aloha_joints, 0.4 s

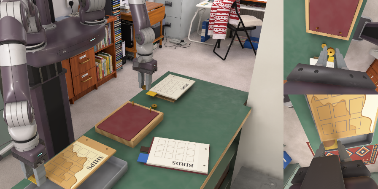R joints 43 57 23 64 1 35 -133, 420 -517 87, 1 0 -100, 100 0 1, 43. L joints -16 32 38 90 1 20 105, 421 87 121, 1 0 -100, -100 0 -1, 24. Torso joints 855. Base. Camera 1049 -891 747, -48 72 -50, 84 55 -1
[-0.273, 0.554, 0.657, 1.576, 0.009, 0.347, 1.839, 0.26, 0.742, 0.989, 0.404, 1.120, 0.010, 0.619, -2.322, 0.46, 0.855, 0.000, 0.000, 0.000]

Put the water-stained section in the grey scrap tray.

[-0.273, 0.553, 0.657, 1.577, 0.009, 0.347, 1.840, 0.00, 0.735, 1.147, 0.354, 0.983, 0.022, 0.649, -2.338, 0.35, 0.855, 0.000, 0.000, 0.000]
